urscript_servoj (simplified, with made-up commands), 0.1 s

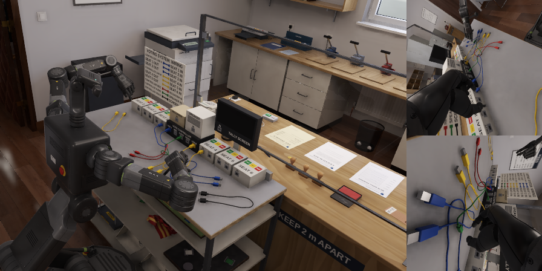R joints 85 67 -94 128 40 -36 -11, 483 -185 909, 70 -14 -70, 19 98 0, 13, tips 15 27 124, 15 67 125, 7 44 74, -10 40 66, -22 39 60. L joints 133 66 -121 75 -41 77 88, 506 401 1073, 34 0 -94, 0 100 0, 20, tips 15 -22 125, 15 -71 125, 6 -43 74, -10 -40 66, -21 -39 60. Torso joints 250. Base. Camera -513 -1277 1941, 62 62 -49, 74 -67 9
right: servoj([1.4767, 1.1705, -1.6379, 2.2290, 0.7008, -0.6205, -0.1949])
right: rq_move(220)
right: set_thumb([0.015, 0.027, 0.124])
right: set_index([0.015, 0.067, 0.125])
right: set_middle([0.007, 0.044, 0.074])
right: set_ring([-0.010, 0.040, 0.066])
right: set_little([-0.022, 0.039, 0.060])
left: servoj([2.3298, 1.1539, -2.1196, 1.3117, -0.7174, 1.3510, 1.5326])
left: rq_move(202)
left: set_thumb([0.015, -0.022, 0.125])
left: set_index([0.015, -0.071, 0.125])
left: set_middle([0.006, -0.043, 0.074])
left: set_ring([-0.010, -0.040, 0.066])
left: set_little([-0.021, -0.039, 0.060])
set_torso([0.250])
set_base([0.000, 0.000, 0.0000])

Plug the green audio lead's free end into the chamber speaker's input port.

right: servoj([1.4565, 1.1542, -1.6562, 2.1790, 0.7238, -0.5743, -0.2203])
right: rq_move(228)
right: set_thumb([0.015, 0.030, 0.124])
right: set_index([0.015, 0.065, 0.125])
right: set_middle([0.006, 0.044, 0.074])
right: set_ring([-0.009, 0.040, 0.066])
right: set_little([-0.021, 0.039, 0.060])
left: rq_move(201)
left: set_index([0.015, -0.072, 0.125])
set_base([0.000, 0.000, -0.0001])
